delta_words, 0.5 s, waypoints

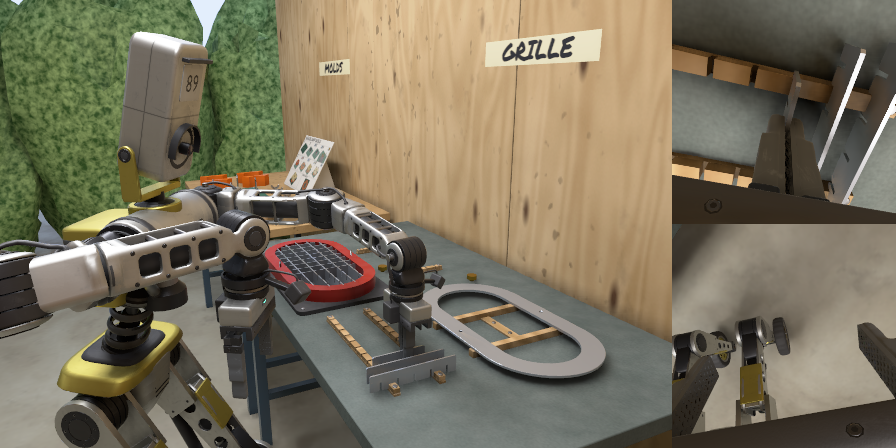R -139 413 703, 0 100 0, -18 0 -98, 110. L 123 536 951, 0 100 0, 38 0 -93, 2. Base. Camera 569, -1 27 96, 100 4 0

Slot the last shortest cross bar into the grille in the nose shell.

R right 0 L up 19 away 1 tipaway 0 close 2 B500500500
